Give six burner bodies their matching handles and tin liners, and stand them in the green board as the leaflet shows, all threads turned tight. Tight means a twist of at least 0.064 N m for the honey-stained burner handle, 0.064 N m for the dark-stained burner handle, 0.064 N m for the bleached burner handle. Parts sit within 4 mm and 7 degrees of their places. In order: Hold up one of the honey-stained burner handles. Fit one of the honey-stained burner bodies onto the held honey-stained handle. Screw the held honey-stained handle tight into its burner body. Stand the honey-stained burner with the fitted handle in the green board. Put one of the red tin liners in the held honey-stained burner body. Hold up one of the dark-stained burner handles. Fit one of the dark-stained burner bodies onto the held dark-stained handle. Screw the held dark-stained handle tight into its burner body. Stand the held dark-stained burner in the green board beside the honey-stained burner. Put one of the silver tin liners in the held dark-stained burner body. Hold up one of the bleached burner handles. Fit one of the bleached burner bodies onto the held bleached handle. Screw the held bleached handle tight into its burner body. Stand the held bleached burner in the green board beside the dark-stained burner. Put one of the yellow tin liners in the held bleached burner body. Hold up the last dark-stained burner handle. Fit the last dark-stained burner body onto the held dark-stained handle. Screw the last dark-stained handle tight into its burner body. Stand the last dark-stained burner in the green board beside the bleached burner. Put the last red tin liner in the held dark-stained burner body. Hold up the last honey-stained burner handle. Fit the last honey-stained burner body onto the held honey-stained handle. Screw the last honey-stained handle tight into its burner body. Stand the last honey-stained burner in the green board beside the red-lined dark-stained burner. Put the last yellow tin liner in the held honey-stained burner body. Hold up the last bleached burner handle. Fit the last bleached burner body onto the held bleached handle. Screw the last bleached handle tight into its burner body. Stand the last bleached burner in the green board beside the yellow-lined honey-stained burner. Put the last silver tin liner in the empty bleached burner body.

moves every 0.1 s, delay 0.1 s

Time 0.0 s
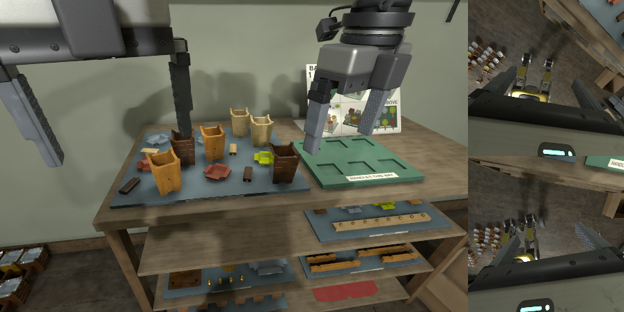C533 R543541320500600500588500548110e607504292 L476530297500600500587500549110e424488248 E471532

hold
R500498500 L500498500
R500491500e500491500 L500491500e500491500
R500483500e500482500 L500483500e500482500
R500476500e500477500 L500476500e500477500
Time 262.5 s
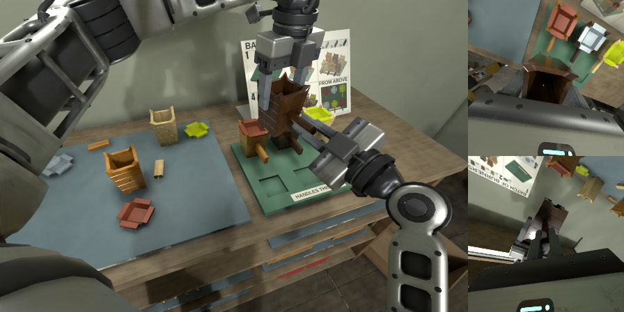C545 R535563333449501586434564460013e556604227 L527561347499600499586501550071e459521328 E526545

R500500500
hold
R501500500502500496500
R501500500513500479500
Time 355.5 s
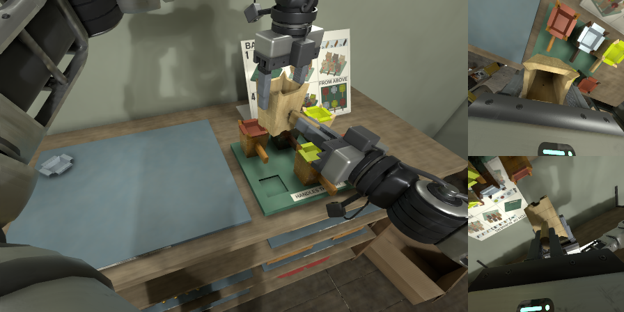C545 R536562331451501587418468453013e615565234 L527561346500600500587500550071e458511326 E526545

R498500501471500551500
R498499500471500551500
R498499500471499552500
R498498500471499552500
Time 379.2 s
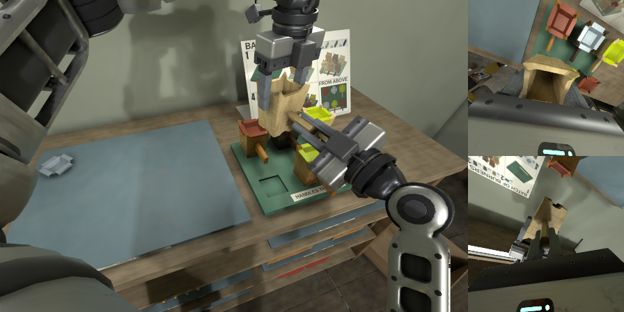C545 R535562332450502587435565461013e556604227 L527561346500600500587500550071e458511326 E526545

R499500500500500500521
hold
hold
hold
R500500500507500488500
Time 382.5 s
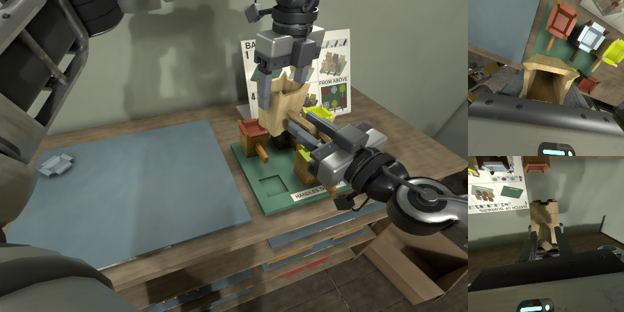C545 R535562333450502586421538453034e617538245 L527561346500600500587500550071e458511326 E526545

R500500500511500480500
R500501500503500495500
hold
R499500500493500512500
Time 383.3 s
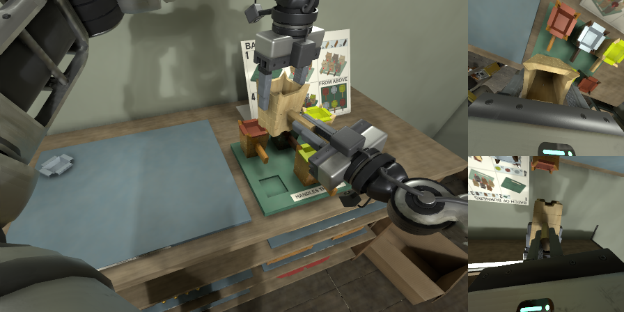C545 R535562333450502587416524451013e618541244 L527561346500600500587500550071e458511326 E526545

R499500500470501552500
R499500500469501552500
R499500500469501552500
R499500499470501552500
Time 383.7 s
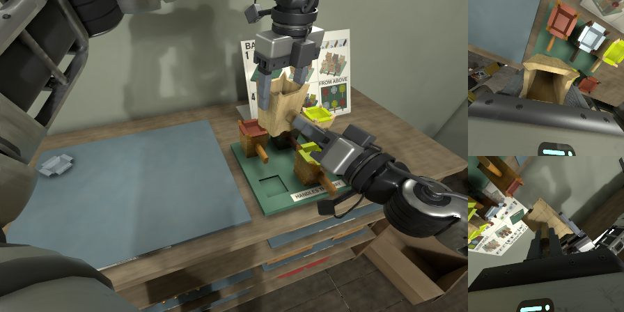C545 R535562333450502587437430466013e617558238 L527561346500600500587500550071e458511326 E526545

R499500500470501553500
R499500500470501553500
R499500500470501552500
R499500500470501552500
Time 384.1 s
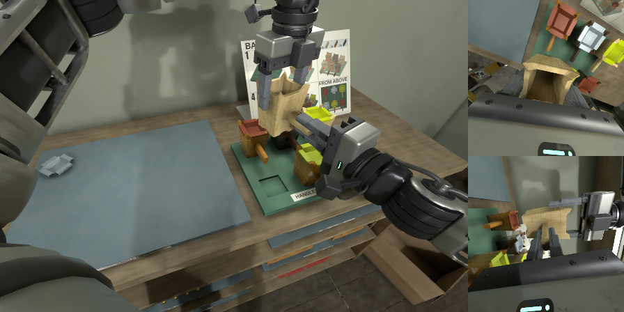C545 R535563333450502587498400501013e614567235 L527561346500600500587500550071e458511326 E526545

R499500500470501552500
R499500500470501552500
R499499500470501552500
R499499500470501552500
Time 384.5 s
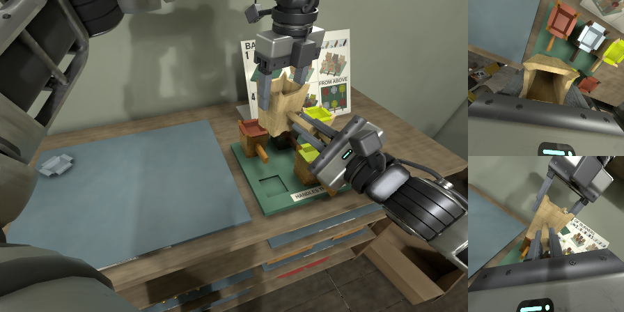C545 R535563333450502587572446543013e607579231 L527561346500600500587500550071e458511326 E526545

R499500500470501552500e482521495
R499500500471501552500
R499500500471501552500
R499499500470501552500
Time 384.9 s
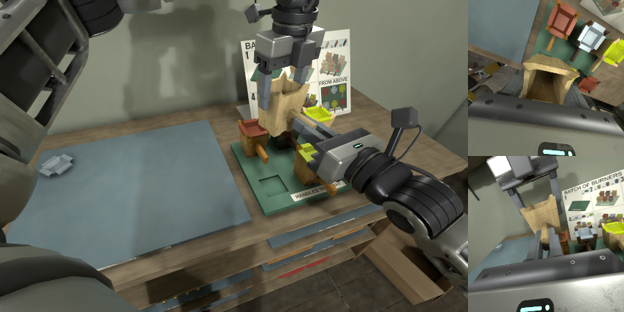C545 R535562333450503587585521548013e600586229 L527561346500600500587500550071e458511326 E526545

R499499500470501552500
R499500500470501552500
R499500500470501552500
R499500500471501552500
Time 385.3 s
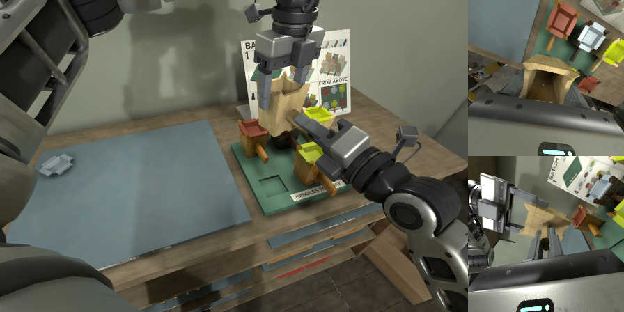C545 R535562333450503587540590520013e586597227 L527561346500600500587500550071e458511326 E526545

R499500500471502552500
R499500500470502552500e454510501
R499499500470501552500
R499500500477501541500
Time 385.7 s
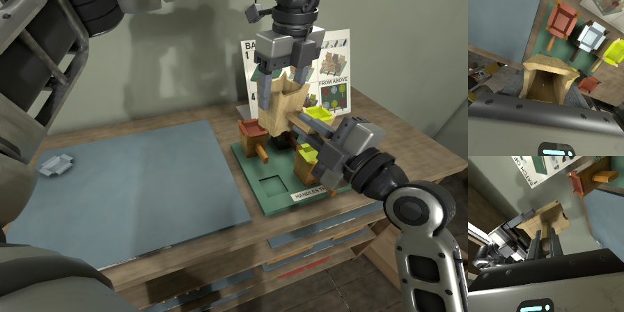C545 R535562333450503587465591477013e566603227 L527561346500600500587500550071e458511326 E526545

R499500500489500520500
R499500500497500505500
hold
hold
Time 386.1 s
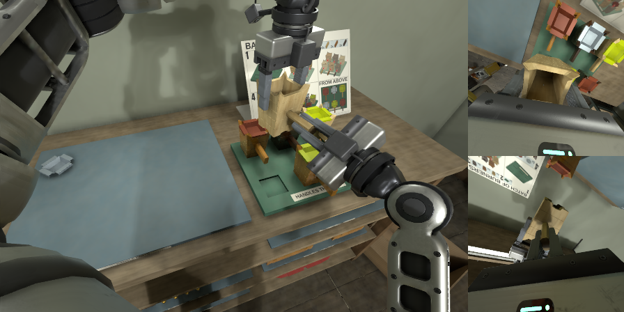C545 R535563333450503587435565461013e556604227 L527561346500600500587500550071e458511326 E526545

R499500500501499500527
hold
hold
R500500500500500499500
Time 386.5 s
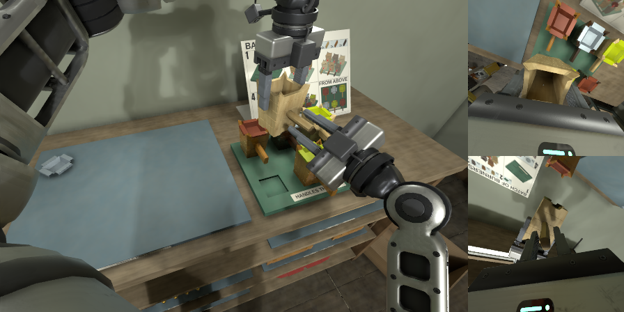C545 R534562333450502586435565461040e556604227 L527561346500600500587500550071e458511326 E526545

R500500500506500488500
R500500500518500468500
R501500500527499453500
R501500500530498448500
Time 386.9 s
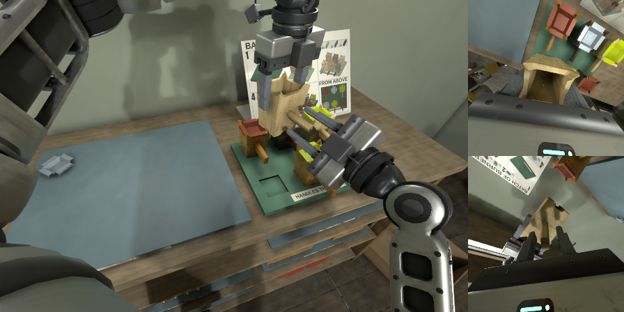C545 R534563333450502587458587474040e567603227 L527561346500600500587500550071e458511326 E526545

R500500500530498447500
R500500500531498448500
R500500499531498448500
R501500500530499448500
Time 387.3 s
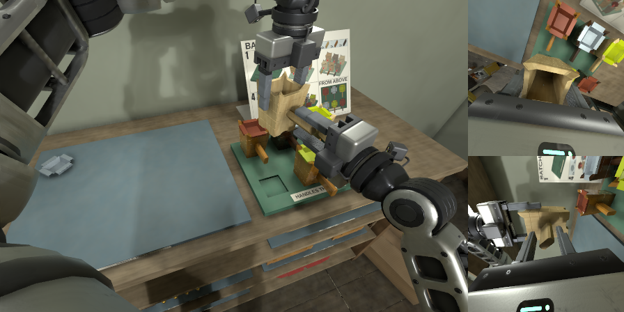C545 R534562333450502586525596512040e582598227 L527561346500600500587500550071e458511326 E526545

R500500500530499448500
R500500500530498448500
R500500499530498448500
R500500500530499448500
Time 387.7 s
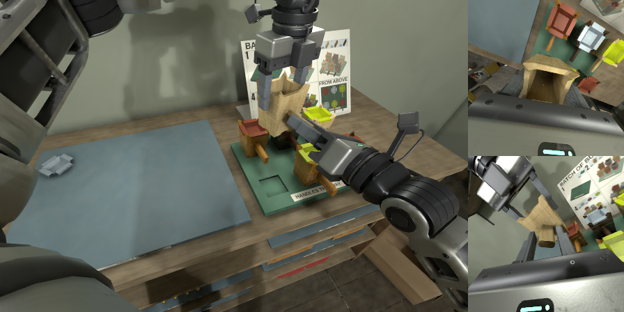C545 R534562333450502587580539545040e597589229 L527561346500600500587500550071e458511326 E526545

R499501501518501452500
R499503504499507460500e509474528
R500504505486513466500
R501504504482516467500
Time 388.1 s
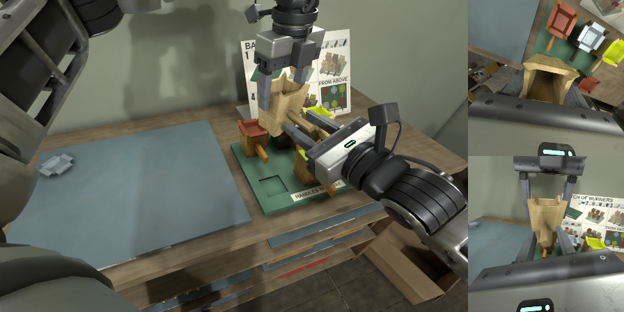C545 R534563334457515589583467546040e605579235 L527561346500600500587500550071e458511326 E526545

R502503503482516467500
R502502502482517468500
R502501500485513475460
R501500499492507487500
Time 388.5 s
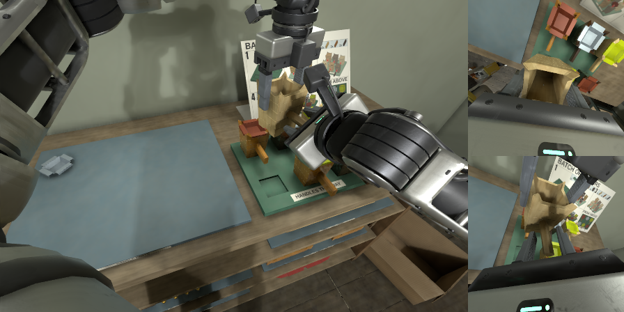C545 R535564335494550587570440539040e597565257 L527561346500600500587500550071e458511326 E526545

hold
hold
R500502500495500508500
R499503500488501520500
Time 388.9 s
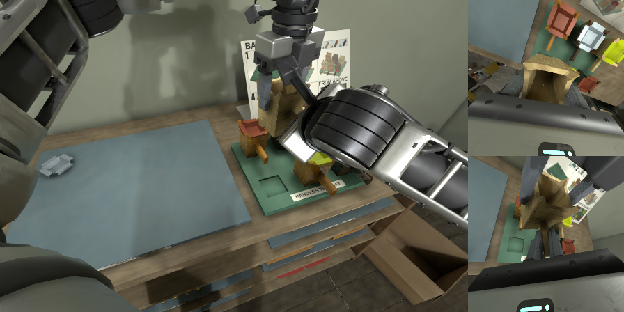C545 R535564335504556583566436540013e593561262 L527561346500600500587500550071e458511326 E526545

R498503499483501529500
R497503498481502532500
R497502498481502533500
R496502498481501533500
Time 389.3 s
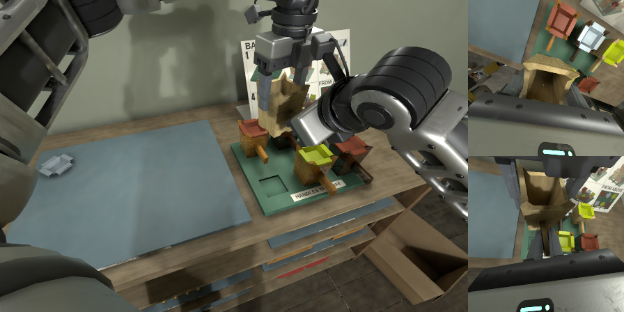C545 R534565335482570569583473549013e593565260 L527561346500600500587500550071e458511326 E526545

R497501498485501525500
R498501499492501512500
R499501499496500505500
hold
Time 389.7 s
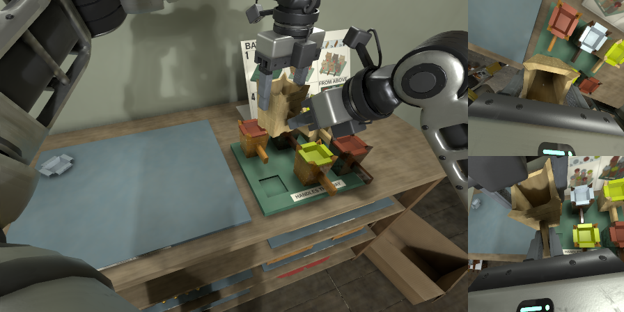C545 R533565334460572556587510549014e592569258 L527561346498600499586502550071e459511326 E526545

hold
R500501500502499496500
R500501500504499491500 L501499501502501497521
R499501500503499493500 L500499500501500498500
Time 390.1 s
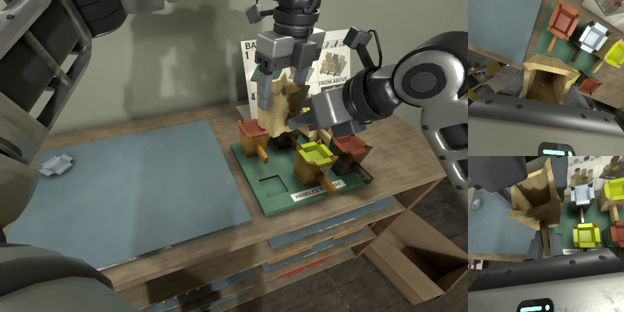C545 R534565334462572558587506549013e592568259 L527561346499600500587501550071e458511326 E526545

R499500500 L500499500
R501498501501500500500
L500497500
R500499500 L500477501
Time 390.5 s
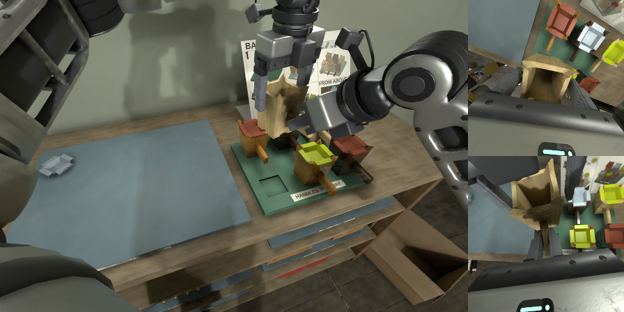C545 R534565334465573558587502550013e592568259 L527561346500600500587500550092e458511326 E526545

L498457502502499499500
L489451505504495497503
L476461509506490496500
L461489512506484496500
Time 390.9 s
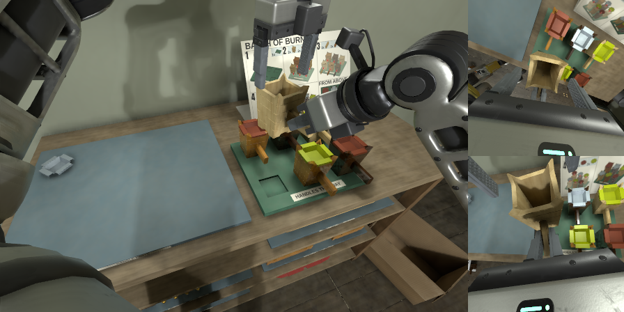C545 R533565334465573559587502550013e592568259 L525546347502600503585497553095e456505324 E526545

L451518514505480495500
R500502501501500501500 L448534514504479494500
R499503501502500502500 L448538513504478494500e443520490
R500503500502499502500 L449539511503476494500
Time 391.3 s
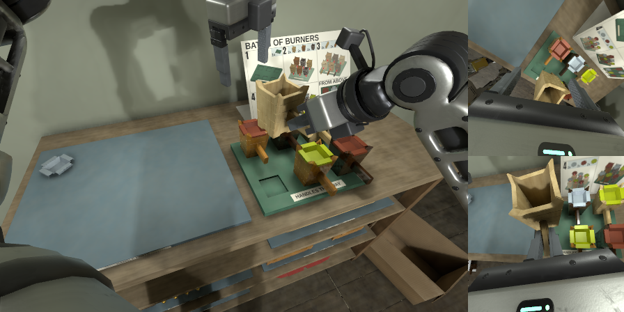C545 R534566334464572559587502550013e592569258 L504552353508599513564484575095e429511321 E526545

L449538510502476494500
L448538510500475494500
R500499500 L447538510500474494500
L446538508499474494500
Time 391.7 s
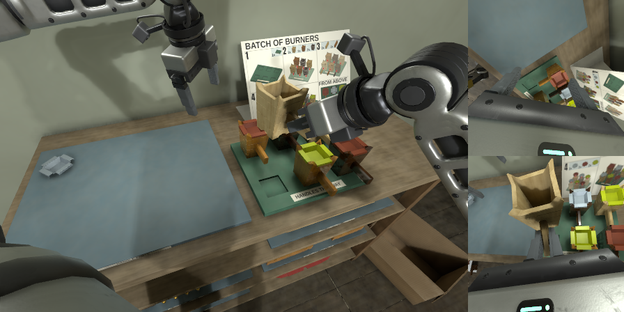C545 R533567334463571560586503551013e592570257 L484566357511598519535478591095e414519315 E526545

R500499500 L446537507498474494500
L444535506497474494500
L441532504496474495500
L438528502495474495500
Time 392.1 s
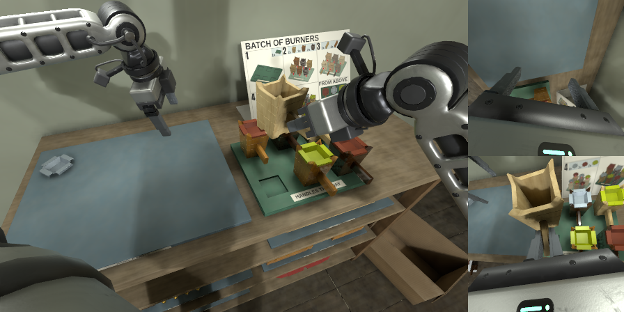C545 R533566334463571560586503551013e592570258 L461582361512597521496479598095e398529303 E526545

L437525500494474496500
L436522499494474497500
L435520498493474498500
L433519497493475499500e492507481
